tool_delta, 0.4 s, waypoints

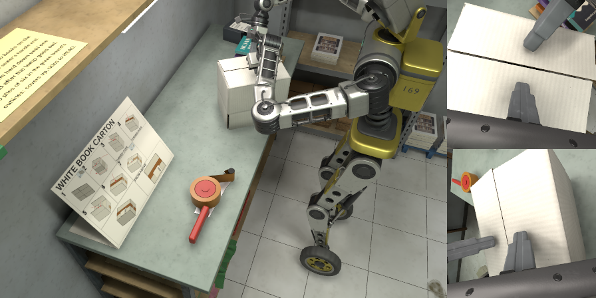R 111 837 1226, -21 81 -55, -24 50 83, 0. L 130 838 1148, -13 86 50, 97 0 26, 0. Base. Camera 1082, 0 75 66, 100 0 0

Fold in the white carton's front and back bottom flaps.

R507496474500498499500 L505497474500498500501 B500500500
